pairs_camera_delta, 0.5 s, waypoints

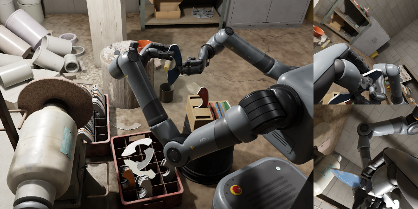R 93 -145 1197, -98 18 -13, 21 63 -75, 0, tips 16 39 122, 24 54 124, 6 54 124, -13 42 58. L 55 -201 1148, 99 2 16, 11 60 -79, 2, tips 17 -35 124, 24 -53 125, 6 -54 125, -13 -48 121. Base. Camera 1302, 2 -76 -65

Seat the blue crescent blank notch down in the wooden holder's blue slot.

R: position x=+0 y=+0 z=+0 rotation rx=-0.1 ry=+0.0 rz=+0.0 thumb thumb_x=+6 thumb_y=+31 thumb_z=-17 index index_x=-2 index_y=-19 index_z=-9 middle middle_x=+0 middle_y=-17 middle_z=-10 ring ring_x=+0 ring_y=+0 ring_z=+0 | L: position x=+0 y=+0 z=+0 grip=+24 thumb thumb_x=+1 thumb_y=+11 thumb_z=+0 index index_x=+1 index_y=-17 index_z=-1 middle middle_x=+0 middle_y=-14 middle_z=+0 ring ring_x=-1 ring_y=-18 ring_z=+0 | base forward=+0 left=+0 turn_left=+0.0
